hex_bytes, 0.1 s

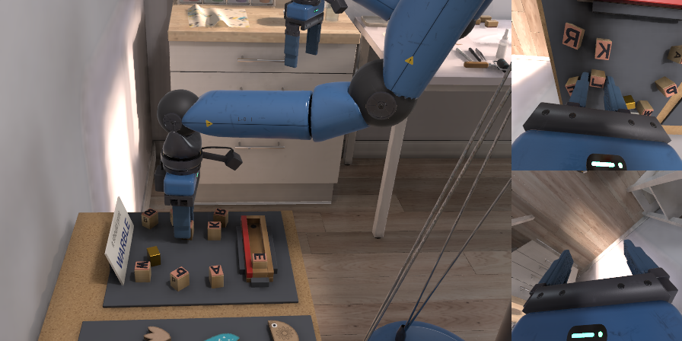R 126 450 1260, 0 100 0, -52 0 -85, 94. L -103 625 828, 0 100 0, -4 0 -100, 31. Base. Camera 651, 2 52 85, 100 -4 0

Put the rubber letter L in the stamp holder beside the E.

8008008008008008000007F97FE807800800800FFF800800800
